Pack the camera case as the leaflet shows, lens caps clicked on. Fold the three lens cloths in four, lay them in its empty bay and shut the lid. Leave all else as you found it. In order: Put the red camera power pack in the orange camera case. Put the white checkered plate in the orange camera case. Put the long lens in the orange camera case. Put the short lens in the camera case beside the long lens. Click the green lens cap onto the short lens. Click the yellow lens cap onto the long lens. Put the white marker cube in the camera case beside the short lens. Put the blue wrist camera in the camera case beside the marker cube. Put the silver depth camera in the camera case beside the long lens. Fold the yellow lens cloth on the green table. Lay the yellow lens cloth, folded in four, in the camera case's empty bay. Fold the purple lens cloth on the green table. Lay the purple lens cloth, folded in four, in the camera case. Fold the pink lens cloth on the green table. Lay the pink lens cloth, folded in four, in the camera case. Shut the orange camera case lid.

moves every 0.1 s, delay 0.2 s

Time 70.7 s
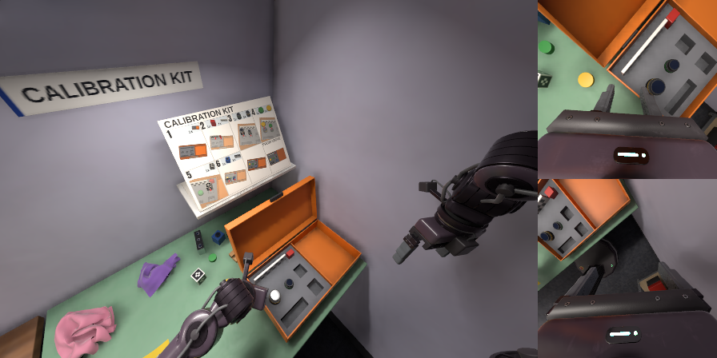C539 R591607306500600500599500515110e617516239 L483661308511590542597499475046e416626221 E491539

L452503507500491500500
L459502514499490500500
L465503522498489501500
L467503528498489501500
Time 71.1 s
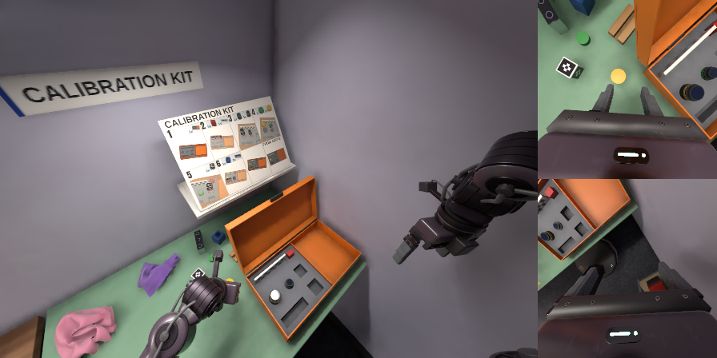C539 R591607306500600500599500514110e617516240 L463663311506590543599499488049e421626207 E491539

L468502528498489500500
L467501527498489500500
L469503526499490500500
L479510528498494500500
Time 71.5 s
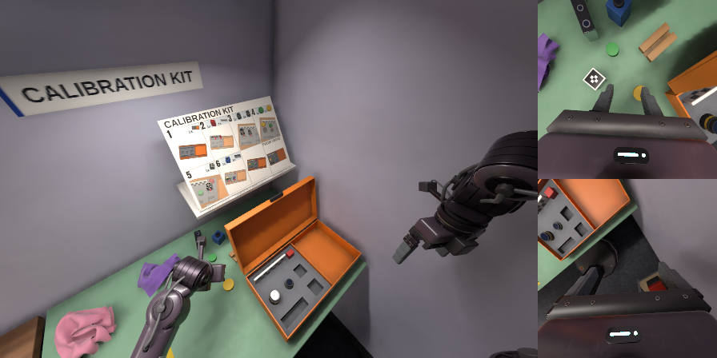C539 R591607306500600500599500515110e617516239 L449665323499592540600499505049e431629212 E491539

L489516531497498500500
L493519532497499500500
L494520530498500500500e496497534
L496517520499500500500
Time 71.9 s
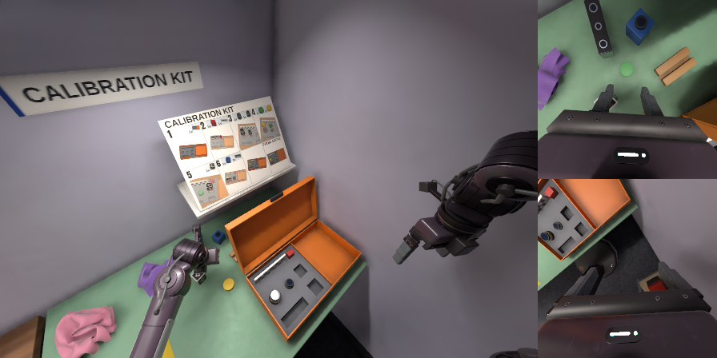C539 R591607306500600500599500514110e617516239 L441670336496593536599500512049e434630225 E491539

L497513508
L499512503
L499512503
L498512504
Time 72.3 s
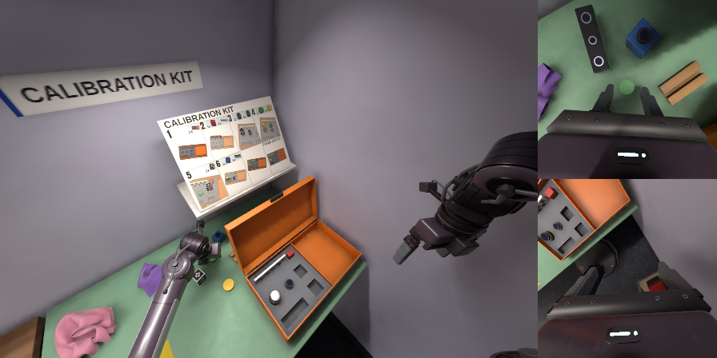C539 R591607306500600500599500514110e617516239 L440678343496594534599500512049e433630235 E491539

L498512504
L499507502
hold
hold
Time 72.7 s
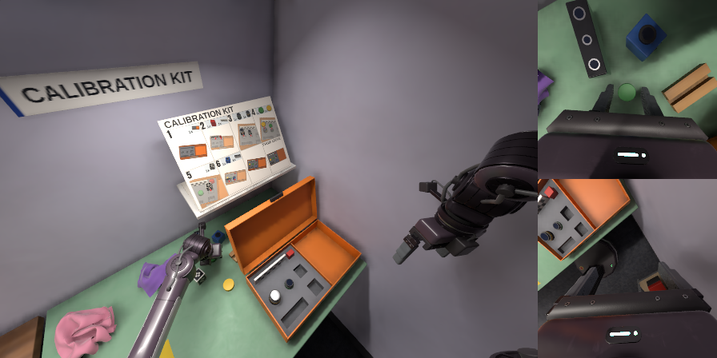C539 R591607306500600500599500515110e617516239 L439683346496594534599500513049e432629237 E491539

hold
hold
L499501500500500500495
L499502500
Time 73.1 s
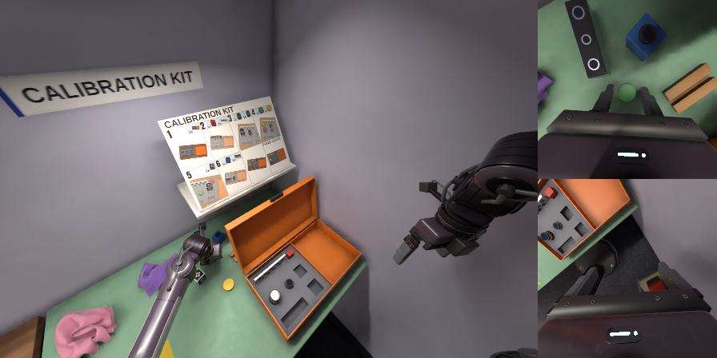C539 R591607306500600500599500514110e617516239 L439683346496594534599500512049e432629237 E491539

hold
hold
hold
hold
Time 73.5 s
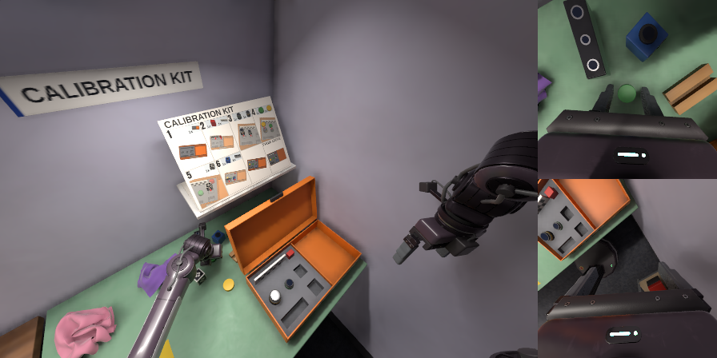C539 R591607306500600500599500514110e617516239 L439684346496594534599500512043e432629237 E491539

hold
L499499499500500500460
L499499499500500500460
L500499499500500500468
hold
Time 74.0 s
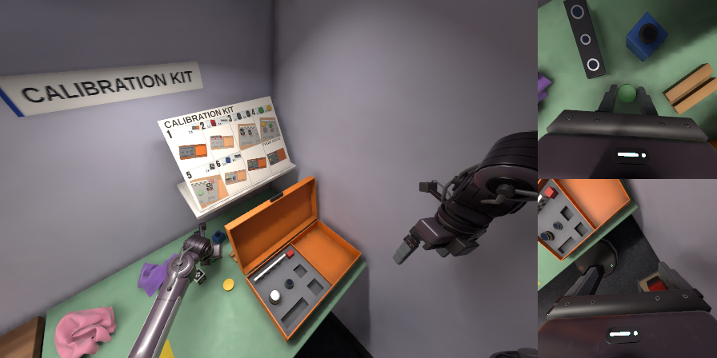C539 R591607306500600500599500514110e617516239 L439684346495594534599500512032e432629237 E491539

hold
L499500499
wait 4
L499487496
L499474493
L499469492
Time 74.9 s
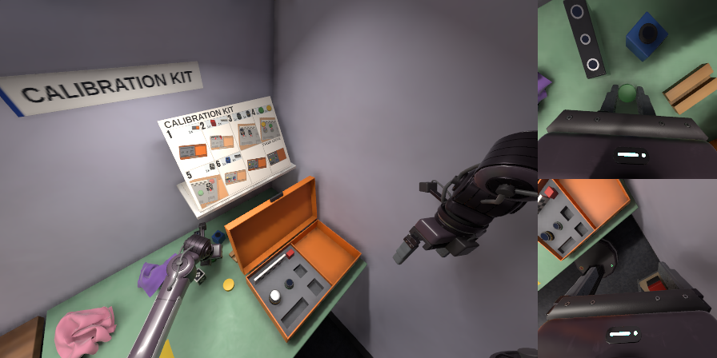C539 R591607306500600500599500514110e617516239 L439684346495594534599500512032e432629237 E491539

L500472491500500500500
L503479484502500500500
L506487475504500500500
L508491470504500500500
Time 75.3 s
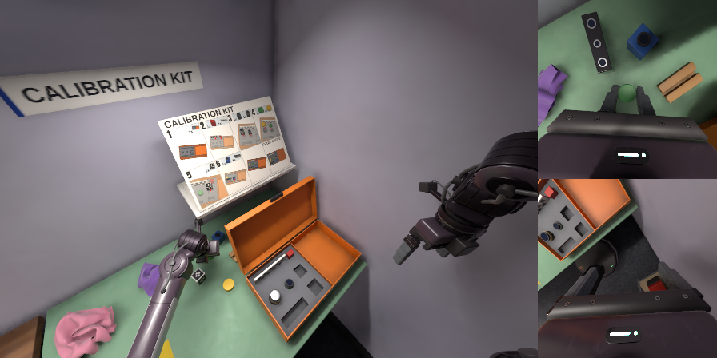C539 R591607306500600500599500514110e617516239 L439672343496594534599500512032e434630235 E491539

L508491470504500500500
L508491470505500500500
L510492471504501500500
L518494472503505500500
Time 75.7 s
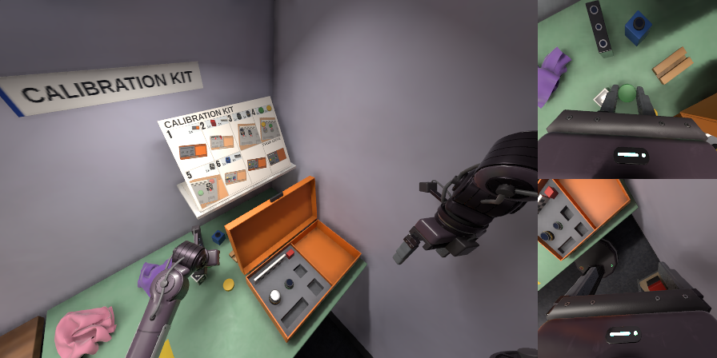C539 R591607306500600500599500514110e617516239 L443667331495592540599500513032e431630221 E491539

L528496473502509500500
L532497473501511500500
L533496473501511500500
L533496473502511500500
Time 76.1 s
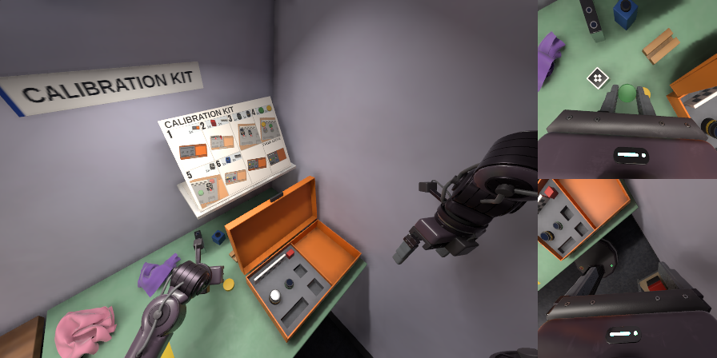C539 R591607306500600500599500515110e617516239 L451664319498590544600500505032e423627210 E491539

L532496475501511500500
L533498484500509500500
L535499495499507500500
L535499501498507500500
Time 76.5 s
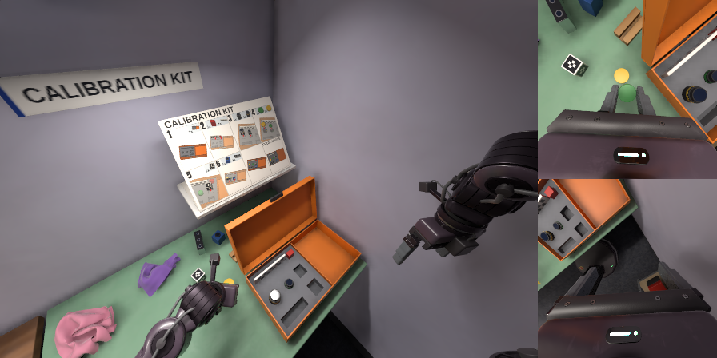C539 R591607306500600500599500515110e617516240 L467662307506589546599500487032e409622212 E491539

L536499501498507500500
L536499500499507500500
L535499500499507500500
L535499500498507499500
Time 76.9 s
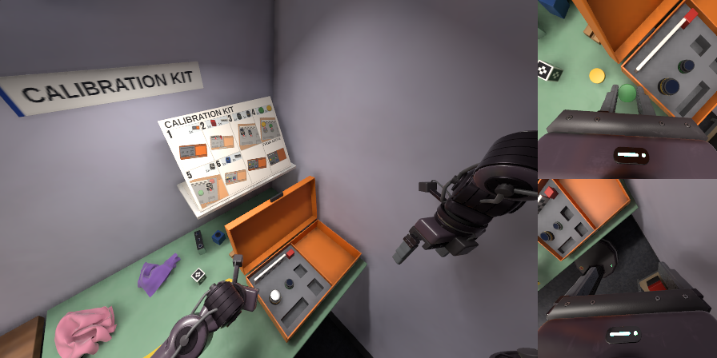C539 R591607306500600500599500514110e617516239 L481662307509590543598500478032e412625220 E491539

L535499500498506500500
L535498501499506500500
L533499502499506500500
L530500509497504500500
